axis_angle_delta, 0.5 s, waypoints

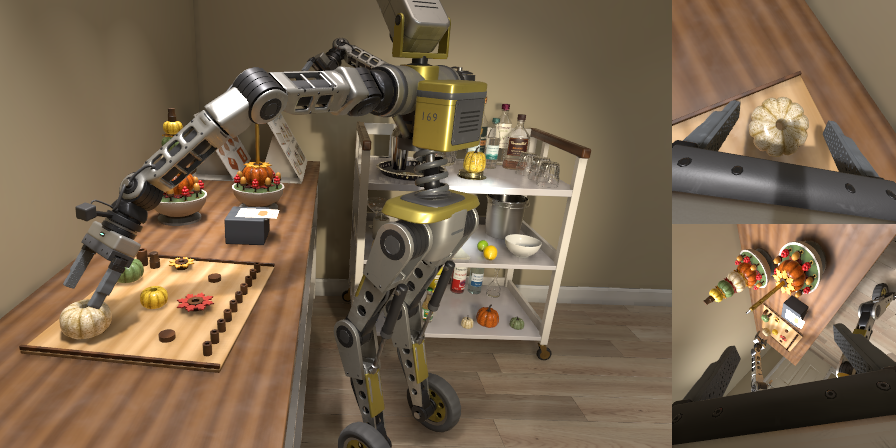R 557 -97 395, -12 75 -65, -26 -65 -71, 110. L 127 853 92, -3 61 -79, 100 6 0, 98. Base. Camera -742 1089 520, 66 -67 -34, -71 -71 4

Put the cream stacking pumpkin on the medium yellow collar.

right position: 0.0 0.0 0.0
left position: 0.2 0.1 -4.9; rotation: -0.04 0.04 -1.00 0.7
base: 0.0 0.0 0.0
